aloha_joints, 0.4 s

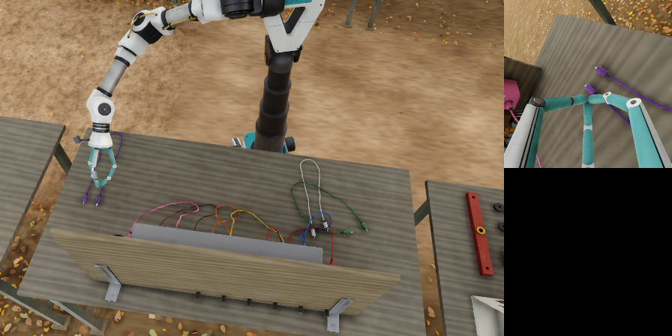R joints 136 129 -146 68 -73 27 -52, 332 -799 59, 67 -24 -70, -66 23 -71, 2, tips 0 -9 198, 6 4 198, -6 3 198. Torso joints 506. Base. Camera 1186 -473 1426, -50 16 -85, 23 97 5
[2.371, 2.257, -2.550, 1.183, -1.268, 0.474, -0.910, 0.01, 0.000, -0.009, 0.198, 0.006, 0.004, 0.198, -0.006, 0.003, 0.198, 0.506, 0.000, 0.000, 0.000]

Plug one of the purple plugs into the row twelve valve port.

[2.666, 2.339, -2.562, 0.988, -1.442, 0.591, -1.003, 0.07, 0.000, -0.012, 0.199, 0.011, 0.006, 0.200, -0.011, 0.006, 0.200, 0.505, 0.000, 0.000, 0.000]
